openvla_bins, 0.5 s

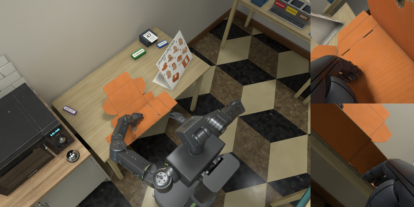R 142 127 1816, -28 19 94, -67 -74 -5, 81, tips 13 -11 103, 17 86 105, 4 90 105, -10 90 102, -24 88 86. L -125 136 1807, 3 47 88, -63 70 -35, 81, tips 13 5 103, 18 -89 104, 3 -88 105, -11 -90 102, -23 -87 86. Base. Camera 2437, -2 -48 -87

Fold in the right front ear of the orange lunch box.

81 103 125 94 144 61 255 128 128 128 128 128 128 128 128 128 128 128 128 128 128 128 128 128 128 128 128 128 255 128 128 128 128 128 128 128 127 127 128 128 128 128 128 128 128 128 128
